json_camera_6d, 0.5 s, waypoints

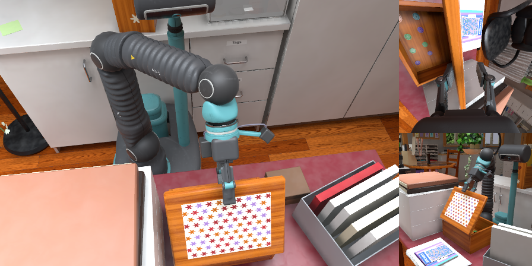R 58 127 692, 9 94 32, 12 31 -94, 45. Camera 1523, -1 -59 -81
{"arm": {"position": [0.058, 0.127, 0.692], "rotation": [0.989, -0.125, 0.083, 0.118, 0.306, -0.945], "gripper": 0.045}}

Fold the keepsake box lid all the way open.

{"arm": {"position": [0.072, 0.188, 0.620], "rotation": [0.989, -0.125, 0.084, 0.127, 0.384, -0.915], "gripper": 0.045}}
